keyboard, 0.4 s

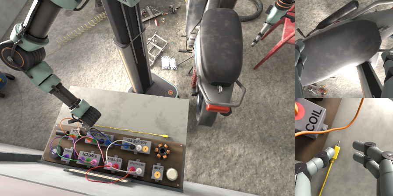R -427 803 223, -53 83 15, -20 -30 93, 30, tips 0 -25 146, 12 23 146, -12 23 146. L 500 623 589, 0 100 0, -65 0 -76, 126, tips 0 75 145, 12 -74 147, -12 -74 147. Base. Camera 844, -9 91 40, 100 10 0

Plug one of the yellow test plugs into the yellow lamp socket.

R> f9 w3 x1
